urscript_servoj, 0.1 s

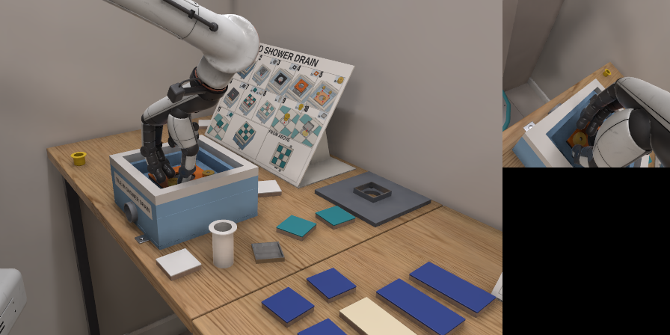R joints 65 15 104 5 96 -157, 346 -348 105, 2 -2 -100, 63 77 0, 26, tips 21 43 176, 34 90 178, 9 90 178, -14 57 94, -30 56 84. Torso joints 458. Base. Camera -486 -464 492, 91 -4 -41, -3 -100 1
servoj([1.1375, 0.2566, 1.8154, 0.0834, 1.6782, -2.7418])
rq_move(206)
set_thumb([0.021, 0.043, 0.176])
set_index([0.034, 0.090, 0.178])
set_middle([0.009, 0.090, 0.178])
set_ring([-0.014, 0.057, 0.094])
set_little([-0.030, 0.056, 0.084])
set_torso([0.458])
set_base([0.000, 0.000, 0.0000])

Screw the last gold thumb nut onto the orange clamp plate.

servoj([1.1137, 0.3192, 1.7479, -0.0179, 1.7822, -2.8547])
rq_move(221)
set_thumb([0.021, 0.046, 0.176])
set_index([0.034, 0.087, 0.178])
set_middle([0.009, 0.086, 0.178])
set_base([0.000, 0.000, -0.0001])
